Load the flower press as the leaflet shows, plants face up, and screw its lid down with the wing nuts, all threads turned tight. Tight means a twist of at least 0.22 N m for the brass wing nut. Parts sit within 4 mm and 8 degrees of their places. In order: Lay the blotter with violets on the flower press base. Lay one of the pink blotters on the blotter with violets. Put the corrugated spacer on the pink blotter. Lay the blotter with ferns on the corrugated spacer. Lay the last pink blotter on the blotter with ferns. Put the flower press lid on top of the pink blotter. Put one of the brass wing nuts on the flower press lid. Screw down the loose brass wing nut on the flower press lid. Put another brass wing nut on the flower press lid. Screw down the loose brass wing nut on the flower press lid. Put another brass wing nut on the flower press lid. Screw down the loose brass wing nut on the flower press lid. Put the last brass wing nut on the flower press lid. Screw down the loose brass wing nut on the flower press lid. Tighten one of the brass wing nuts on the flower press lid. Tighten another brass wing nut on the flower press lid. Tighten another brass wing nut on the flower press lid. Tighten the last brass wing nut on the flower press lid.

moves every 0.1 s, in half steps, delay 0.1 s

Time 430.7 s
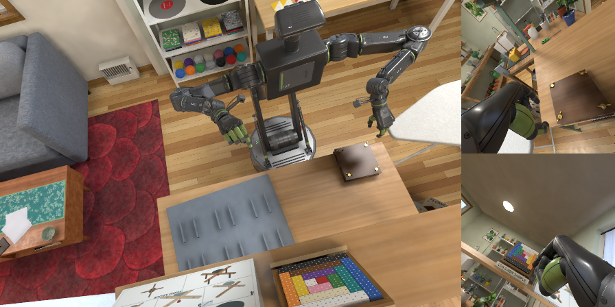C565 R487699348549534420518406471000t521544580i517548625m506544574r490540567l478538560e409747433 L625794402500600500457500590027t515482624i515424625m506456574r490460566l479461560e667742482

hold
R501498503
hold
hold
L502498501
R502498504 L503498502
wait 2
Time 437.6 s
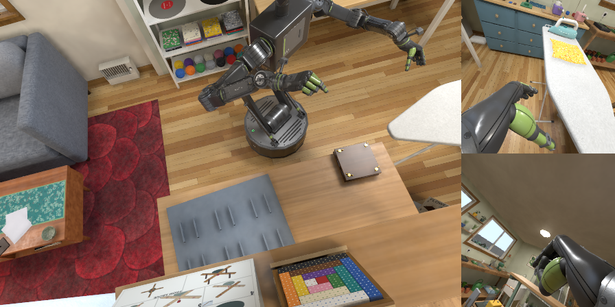C565 R553699396582534455530406483000t521544580i517548625m506544574r490540567l478538560e442747431 L696805497517568429418470451096t515513623i521395624m504393625r488393622l472396603e636796580

L545612634487426527500e448558514
L531616642491426525500e447552516
L514612644496430523500e449546517
L498606644499434522500e451540518
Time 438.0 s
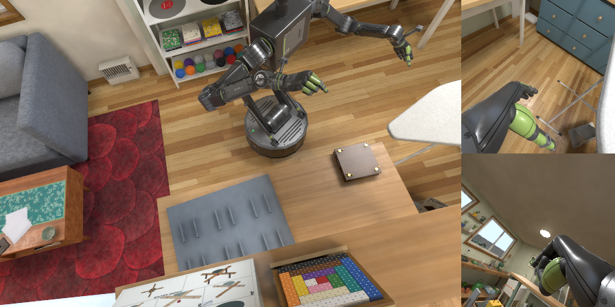C565 R553699396582534455530406483000t521544580i517548625m506544574r490540567l478538560e442747431 L705833531542569441468451419096t515513623i521395624m504393625r488393622l472396603e621811585

L486600642501438519500e452534519
L475590631503444515500e455528518
L471576619506452513500e461524517
L468564604507458511500e467518513
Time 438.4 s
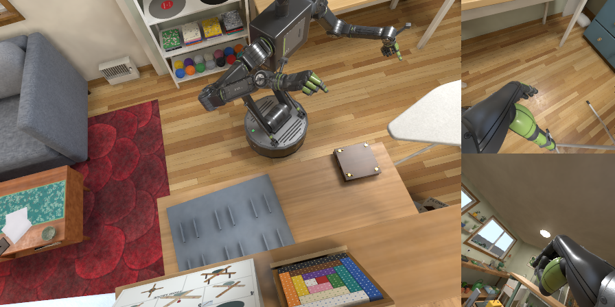C565 R553699396582534455530406483000t521544580i517548625m506544574r490540567l478538560e442747431 L702852557553575461506450413096t515513623i521395624m504393625r488393622l472396603e613816588

L469550586507466508500e472514512
L471538566505474507500e476510509
L479524548504482505500
L490512526502490504500
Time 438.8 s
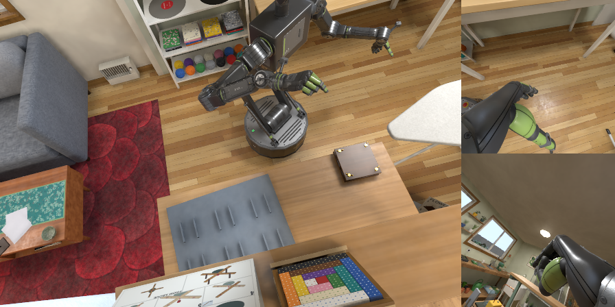C565 R553699396582534455530406483000t521544580i517548625m506544574r490540567l478538560e443747431 L695863576555580478530456416096t515513623i521395624m504393625r488393622l472396603e606820591

L495504509
hold
L500498500
hold
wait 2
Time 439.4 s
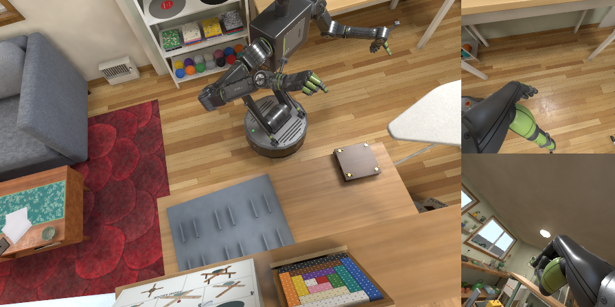C565 R553699396582534455530406483000t521544580i517548625m506544574r490540567l478538560e443747431 L695864577555581479532456416096t515513623i521395624m504393625r488393622l472396603e606820591

hold
L500498500
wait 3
R499502502 L499502502
R499508502e500510500 L499508502e498510499
R499514502e501518498 L498516499e498520499
R499520502e501524498 L498522499e500526500
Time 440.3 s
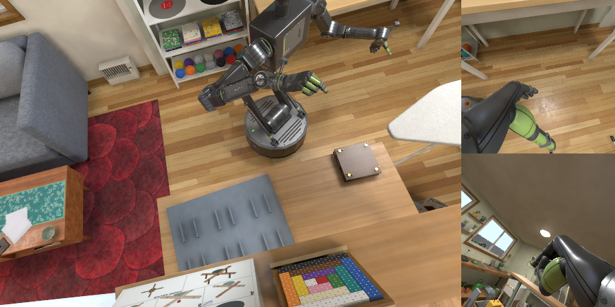C565 R553700396582534455530406483000t521544580i517548625m506544574r490540567l478538560e442748431 L695865577555581479532456416096t515513623i521395624m504393625r488393622l472396603e606821591

R499526502e500528500 L500526500e500530500
R498530503e500534500 L499532502e500536500
R499538502e500542500 L499538502e500540500
R499546502e500544500 L499544502e498542499
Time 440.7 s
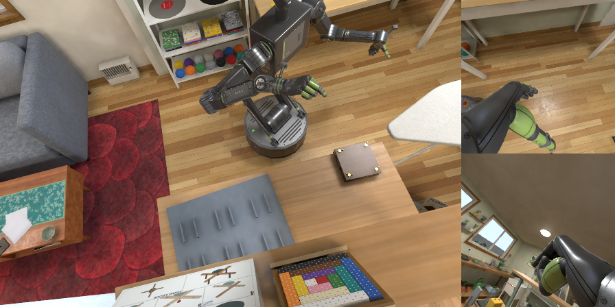C565 R553706396582534455530406483000t521544580i517548625m506544574r490540567l478538560e442754431 L694871577555581479532456416096t515513623i521395624m504393625r488393622l472396603e606827591

R499550502e496546502 L500550500e498542499
R499546502e499544502 L500548500e498542499
R500542500e500544500 L500544500e498542499
R500540500e500540500 L499538502e500542500
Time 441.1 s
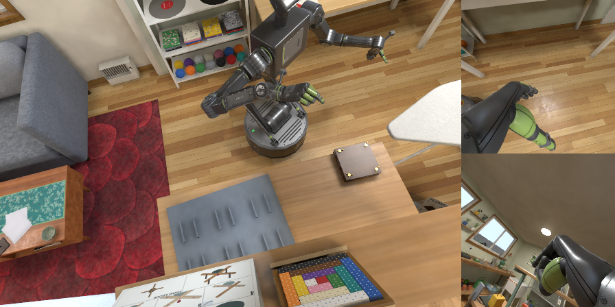C565 R553718396582534455530406483000t521544580i517548625m506544574r490540567l478538560e442766432 L694883577555581479532456416096t515513623i521395624m504393625r488393622l472396603e606839591

R500540500e500540500 L500538500e500542500
R499536502e500542500 L500540500e500542500
R502540501e501542498 L500540500e500542500
R502542501e500542500 L500542500e499542502
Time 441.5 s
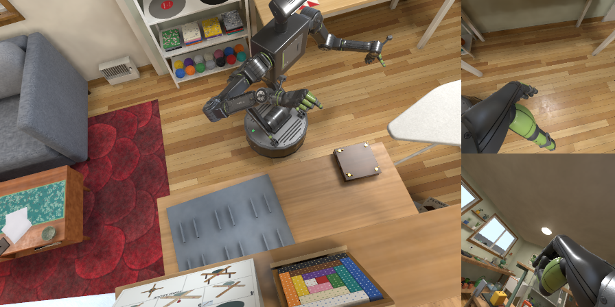C565 R553727396582534455530406483000t521544580i517548625m506544574r490540567l478538560e442775431 L694892577555581479532456416096t515513623i521395624m504393625r488393622l472396603e606848591

R499542502e500542500 L500542500e499542502
R499538502e500542500 L501540503e499542502
R500542500e500542500 L501540503e498542499
R500540500e500540500 L500540500e498540499
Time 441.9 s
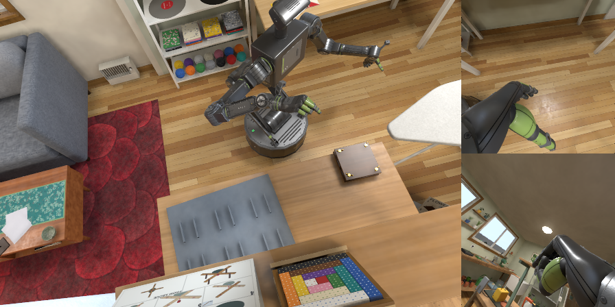C565 R553735396582534455530406483000t521544580i517548625m506544574r490540567l478538560e442782432 L694900577555581479532456416096t515513623i521395624m504393625r488393622l472396603e606855591

R500538500e500540500 L501540498e500540500
R500538500e501540498 L500538500e499542502
R502542501e500542500 L500540500e499544502
R502540501e500542500 L500540500e499544502
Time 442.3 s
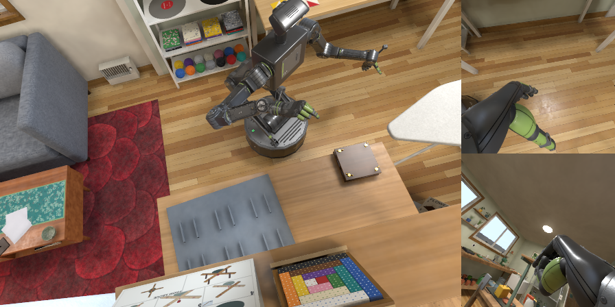C565 R553744396582534455530406483000t521544580i517548625m506544574r490540567l478538560e442791432 L694909577555581479532456416096t515513623i521395624m504393625r488393622l472396603e606864591

R500542500e500544500 L500544500e500544500
R500542500e500542500 L500542500e498542499
R500540500e500542500 L500540500e498542499
R500540500e500542500 L500540500e500542500
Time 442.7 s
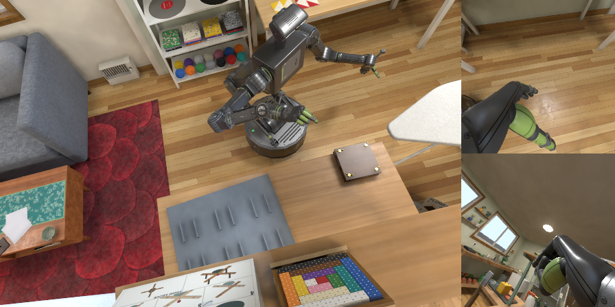C565 R553753396582534455530406483000t521544580i517548625m506544574r490540567l478538560e442801432 L694918577555581479532456416096t515513623i521395624m504393625r488393622l472396603e606873591

R501542498e500542500 L500542500e499542502
R502542501e500542500 L500544500e499542502
R502538501e500540500 L502540501e500542500
R502542501e500542500 L500540500e500542500
